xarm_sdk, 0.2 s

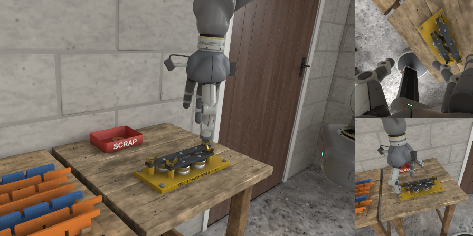R 457 221 214, 0 0 -100, 43 -90 0, 100, tips 0 -63 176, 30 124 157, 0 60 178, -30 124 157. Base. Camera 271 875 436, 34 -89 -30, -92 -38 7
arm.set_servo_cartesian([457.1, 220.7, 213.8, -179.9, 0.0, 25.3])
arm.set_gripper_position(556)
arm.move_thumb(0.0, -62.7, 176.0)
arm.move_index(30.3, 124.1, 157.2)
arm.move_middle(0.0, 60.3, 178.3)
arm.move_ring(-30.3, 124.3, 157.0)
base.move(0.0, 0.0, 0.0)

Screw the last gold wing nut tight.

finish()
